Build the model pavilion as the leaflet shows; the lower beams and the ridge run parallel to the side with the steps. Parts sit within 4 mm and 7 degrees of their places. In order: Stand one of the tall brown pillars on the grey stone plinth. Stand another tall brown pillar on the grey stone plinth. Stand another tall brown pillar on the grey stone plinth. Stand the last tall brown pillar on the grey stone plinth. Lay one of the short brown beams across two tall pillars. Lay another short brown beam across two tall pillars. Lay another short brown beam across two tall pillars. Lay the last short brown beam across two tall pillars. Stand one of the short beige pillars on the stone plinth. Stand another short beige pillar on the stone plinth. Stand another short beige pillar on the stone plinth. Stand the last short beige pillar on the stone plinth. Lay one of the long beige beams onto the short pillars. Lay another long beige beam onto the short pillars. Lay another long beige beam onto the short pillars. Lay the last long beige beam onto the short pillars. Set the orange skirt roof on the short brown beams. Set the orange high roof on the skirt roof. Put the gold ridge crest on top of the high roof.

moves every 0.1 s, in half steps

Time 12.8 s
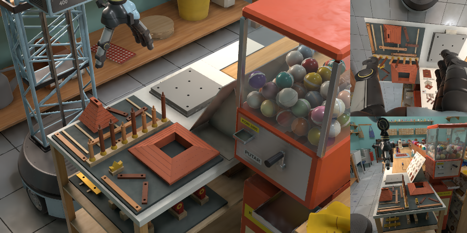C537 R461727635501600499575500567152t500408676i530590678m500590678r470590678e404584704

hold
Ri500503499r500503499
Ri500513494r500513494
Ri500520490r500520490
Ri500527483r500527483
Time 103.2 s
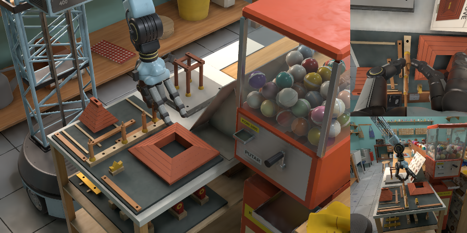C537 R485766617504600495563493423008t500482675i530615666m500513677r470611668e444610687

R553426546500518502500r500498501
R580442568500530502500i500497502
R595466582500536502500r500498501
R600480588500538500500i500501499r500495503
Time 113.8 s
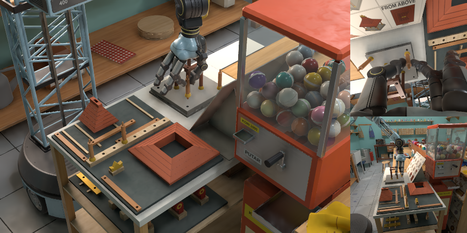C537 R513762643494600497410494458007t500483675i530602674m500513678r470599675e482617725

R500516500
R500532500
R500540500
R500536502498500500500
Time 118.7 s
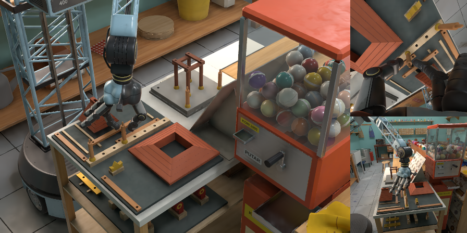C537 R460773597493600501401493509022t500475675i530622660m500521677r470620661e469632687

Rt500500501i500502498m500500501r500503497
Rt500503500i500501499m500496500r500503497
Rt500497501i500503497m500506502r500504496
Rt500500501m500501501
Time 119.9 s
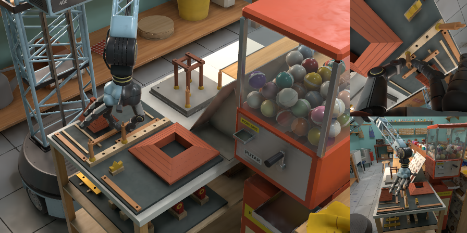C537 R460774597494600500401494509009t500483676i530622659m500515677r470622659e469632687

R500484500t500518491i500492506m500473486r500492506
R500464502t500518492i500492506m500472487r500492506
R501438510i500492506r500492506
R507420523500498500500i500492505r500492505
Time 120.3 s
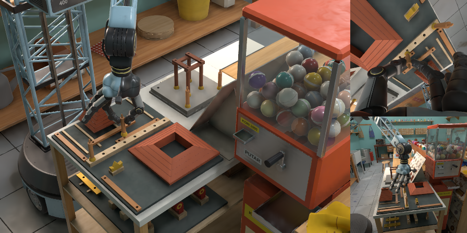C537 R460764598494600500401494509007t500484675i530612666m500514677r470612666e468627690

R516418557500496500500i500492505r500492505
R524428590502494500500i500492505r500492505
R530448613502492500500i500492505r500492505
R534468623502492502500i500492505r500492504
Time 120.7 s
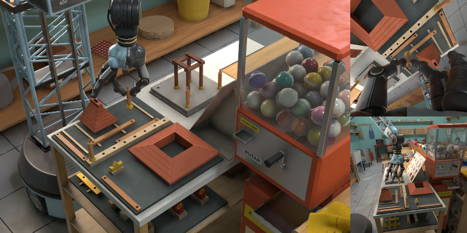C537 R466751618495600500400495504007t500484675i530603672m500514677r470603672e466612706

R536486627502492502500i500492504r500492504e508452596
R540494626502490502500i500494503r500493503
R544498626502490502500
R548498624502492502500
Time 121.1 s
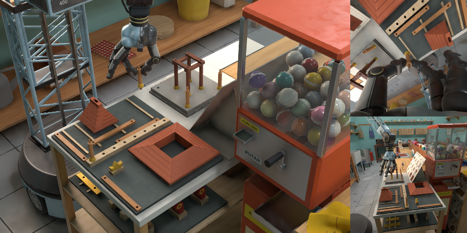C537 R474749644494600499400494498007t500484675i530596676m500514677r470595676e467602726

R553502621500492500500
R559504618500490500500
R566508611502490502500
R574512607502492502500
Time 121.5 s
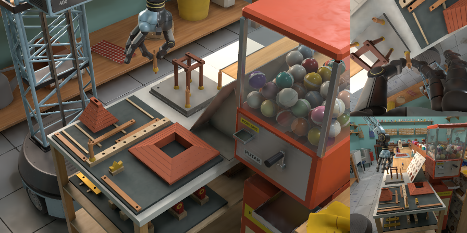C537 R488750669494600499401494491007t500484675i530596676m500514677r470595676e467597743

R581516600502492500500
R587518595502490500500
R590522589502492500500
R587524583500494500500
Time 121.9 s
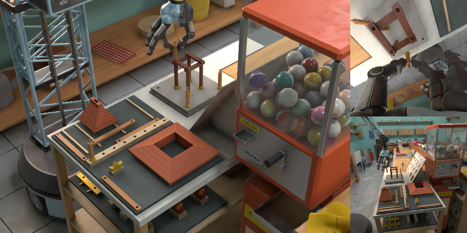C537 R506755689493600499401493485007t500484675i530595676m500514677r470595676e472599756

R576530572500494500500
R558534556
R536532532
R516528514
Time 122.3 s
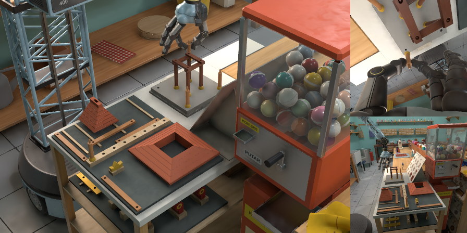C537 R517761700493600499402493483007t500484675i530595676m500514678r470595676e478605764

R502518504
R500508500
hold
R500500500
hold
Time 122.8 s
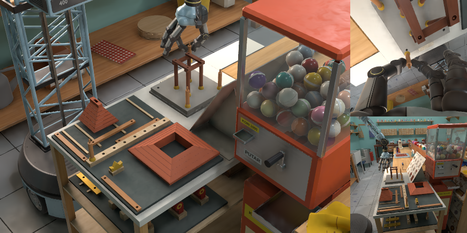C537 R517763700493600499402493483007t500484675i530595676m500514678r470595676e479606763

hold
hold
R500512500
R502528498
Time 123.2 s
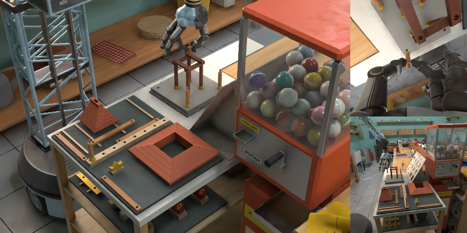C537 R517765700494600499402493483007t500484675i530595676m500514678r470595676e480606763

R502534498
R502532498
R500526500
R500520500
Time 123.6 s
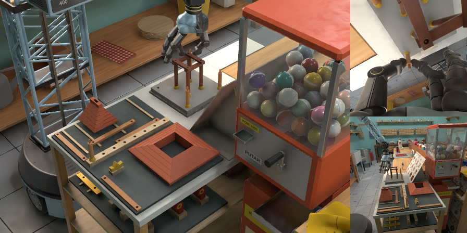C537 R518771700493600499402493483007t500484675i530595676m500514677r470595676e484610760

R498512500
hold
R498512500
hold
R498508500
